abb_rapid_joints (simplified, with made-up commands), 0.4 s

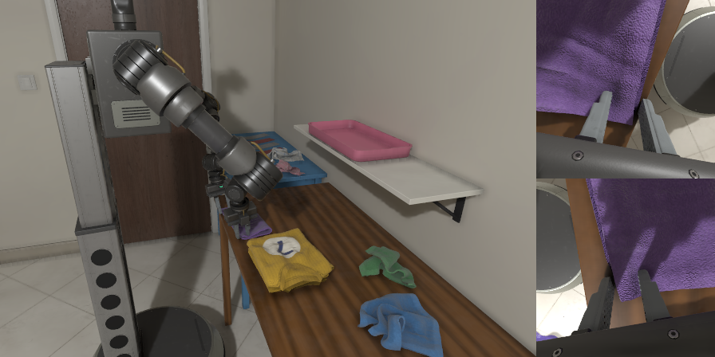R joints 44 23 -95 95 -50 -44 49, 358 -93 17, 11 18 -98, 99 5 12, 30. L joints 54 24 -114 100 -39 -41 63, 348 120 16, 13 -17 -98, -99 -5 -12, 33. Torso joints 898. Base. Camera 27 -1169 699, 35 86 -38, 93 -37 1
T_ROB_R: MoveAbsJ [43.6,23.5,-94.9,95.1,-49.8,-43.9,48.7], v10, fine, tool0;
T_ROB_R: g_MoveTo 29.6;
T_ROB_L: MoveAbsJ [53.9,24.1,-114.4,99.6,-38.8,-41.3,62.6], v10, fine, tool0;
T_ROB_L: g_MoveTo 32.7;
Set_torso [898.3];
Set_base [0.0,0.0,0.0];

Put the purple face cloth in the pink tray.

T_ROB_R: MoveAbsJ [43.8,23.2,-94.6,93.8,-49.9,-42.6,48.2], v20, fine, tool0;
T_ROB_R: g_MoveTo 25.8;
T_ROB_L: MoveAbsJ [54.1,23.9,-114.1,98.8,-39.0,-40.5,62.4], v10, fine, tool0;
T_ROB_L: g_MoveTo 27.7;
